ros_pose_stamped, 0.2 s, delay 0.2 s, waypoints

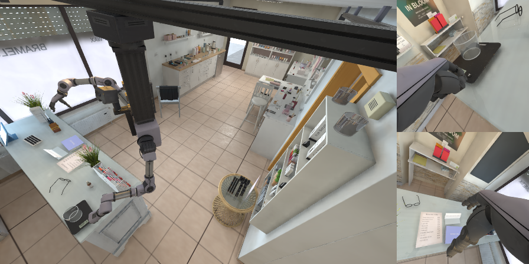R 592 -424 598, 0 0 -100, 100 0 0, 96, tips 15 -12 123, 26 105 124, 5 106 125, -16 106 122, -40 102 103. L 534 357 57, 3 -16 -99, -99 11 -5, 0, tips 33 -78 95, 26 -106 124, 5 -40 64, -11 -38 59, -27 -36 54. Base. Camera 100 1030 1401, -38 -62 -68, -88 46 7
right_pose: {position: {x: 0.5922, y: -0.4245, z: 0.5980}, orientation: {x: 0.707, y: 0.707, z: 0.000, w: 0.000}}
right_gripper: {position: 0.0960}
right_thumb: {thumb_x: 0.0150, thumb_y: -0.0120, thumb_z: 0.1231}
right_index: {index_x: 0.0259, index_y: 0.1054, index_z: 0.1244}
right_middle: {middle_x: 0.0050, middle_y: 0.1063, middle_z: 0.1253}
right_ring: {ring_x: -0.0161, ring_y: 0.1062, ring_z: 0.1217}
right_little: {little_x: -0.0397, little_y: 0.1020, little_z: 0.1032}
left_pose: {position: {x: 0.5344, y: 0.3568, z: 0.0572}, orientation: {x: 0.665, y: -0.742, z: 0.073, w: 0.042}}
left_gripper: {position: 0.0000}
left_thumb: {thumb_x: 0.0326, thumb_y: -0.0782, thumb_z: 0.0947}
left_index: {index_x: 0.0260, index_y: -0.1059, index_z: 0.1242}
left_middle: {middle_x: 0.0050, middle_y: -0.0399, middle_z: 0.0639}
left_ring: {ring_x: -0.0112, ring_y: -0.0375, ring_z: 0.0590}
left_little: {little_x: -0.0269, little_y: -0.0362, little_z: 0.0543}
base: {forward: 0.0000, left: 0.0000, turn_left: 0.000}

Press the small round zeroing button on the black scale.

right_pose: {position: {x: 0.5925, y: -0.4246, z: 0.5972}, orientation: {x: 0.707, y: 0.707, z: 0.000, w: 0.000}}
left_pose: {position: {x: 0.5351, y: 0.3452, z: 0.0252}, orientation: {x: 0.666, y: -0.741, z: 0.075, w: 0.038}}
left_thumb: {thumb_x: 0.0331, thumb_y: -0.0787, thumb_z: 0.0950}
left_index: {index_x: 0.0265, index_y: -0.1103, index_z: 0.1215}
left_middle: {middle_x: 0.0050, middle_y: -0.0399, middle_z: 0.0641}
left_ring: {ring_x: -0.0110, ring_y: -0.0376, ring_z: 0.0588}
left_little: {little_x: -0.0266, little_y: -0.0363, little_z: 0.0542}
base: {forward: 0.0005, left: -0.0004, turn_left: 0.000}
